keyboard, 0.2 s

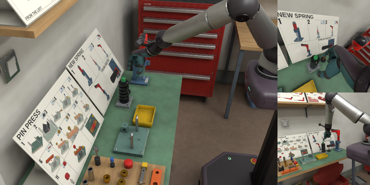R -27 701 1133, -30 94 -18, -52 0 85, 40, tips 15 9 124, 15 85 125, 6 43 74, -10 39 65, -22 39 58. Camera 895, 0 59 81, 100 0 0

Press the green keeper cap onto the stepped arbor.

> d41 r14 s6 ring 0 1 1
